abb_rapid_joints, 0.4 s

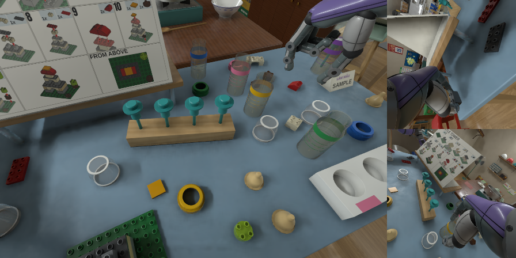R joints 106 64 -40 118 96 -85 3, 472 -200 967, 0 0 -100, 65 76 0, 26, tips 15 18 125, 15 75 126, 6 44 74, -10 40 66. L joints 78 64 -5 43 90 -84 -114, 535 613 804, 45 21 -87, -42 91 1, 14, tips 15 -26 124, 15 -67 125, 6 -44 72, -10 -40 64. Torso joints 269. Base. Head 0 52. Camera 202 0 1143, 61 0 -79, 0 -100 0
T_ROB_R: MoveAbsJ [106.4,63.8,-40.2,118.2,95.8,-85.2,3.1], vmax, fine, tool0;
T_ROB_R: g_MoveTo 26.3;
T_ROB_R: Set_thumb [15.0,18.2,124.5];
T_ROB_R: Set_index [14.9,75.4,125.5];
T_ROB_R: Set_middle [6.4,43.6,73.8];
T_ROB_R: Set_ring [-9.9,40.3,66.0];
T_ROB_L: MoveAbsJ [77.9,63.7,-4.9,42.9,90.4,-83.9,-113.9], vmax, fine, tool0;
T_ROB_L: g_MoveTo 14.3;
T_ROB_L: Set_thumb [15.4,-26.2,124.0];
T_ROB_L: Set_index [15.2,-67.4,125.1];
T_ROB_L: Set_middle [6.3,-43.7,71.9];
T_ROB_L: Set_ring [-10.0,-40.4,63.7];
Set_torso [268.7];
Set_base [0.0,0.0,0.0];
Set_head [0.0,52.1];

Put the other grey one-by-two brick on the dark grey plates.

T_ROB_R: g_MoveTo 26.8;
T_ROB_R: Set_thumb [14.9,18.0,124.5];
T_ROB_R: Set_index [15.0,74.6,125.5];
T_ROB_R: Set_middle [6.4,44.0,73.6];
T_ROB_R: Set_ring [-9.9,40.4,65.8];
T_ROB_L: MoveAbsJ [85.2,64.1,-7.2,36.1,87.9,-87.1,-117.7], vmax, fine, tool0;
T_ROB_L: g_MoveTo 0.0;
T_ROB_L: Set_thumb [16.6,-44.1,119.0];
T_ROB_L: Set_index [17.6,-49.6,120.2];
T_ROB_L: Set_middle [6.4,-43.7,67.1];
T_ROB_L: Set_ring [-10.0,-40.5,58.9];
Set_base [-0.2,0.0,0.0];
Set_head [-0.1,51.9];
